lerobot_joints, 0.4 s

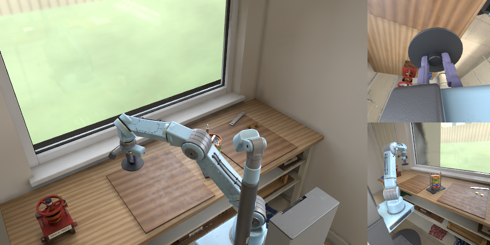R joints -46 32 -19 67 -21 100 58, 520 331 289, 0 0 -100, -87 -49 0, 24. Torso joints 464. Base. Camera -527 760 1241, 68 -47 -56, -58 -82 -1
{"j1.pos": -45.9, "j2.pos": 31.7, "j3.pos": -18.6, "j4.pos": 66.5, "j5.pos": -20.9, "j6.pos": 100.4, "j7.pos": 58.5, "grip.pos": 34, "t1.pos": 463.9, "forward.pos": 0.0, "left.pos": 0.0, "turn_left.pos": 0.0}

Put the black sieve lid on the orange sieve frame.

{"j1.pos": -46.0, "j2.pos": 31.8, "j3.pos": -18.6, "j4.pos": 66.4, "j5.pos": -20.9, "j6.pos": 100.5, "j7.pos": 58.5, "grip.pos": 0, "t1.pos": 464.0, "forward.pos": 0.9, "left.pos": -107.1, "turn_left.pos": -0.1}
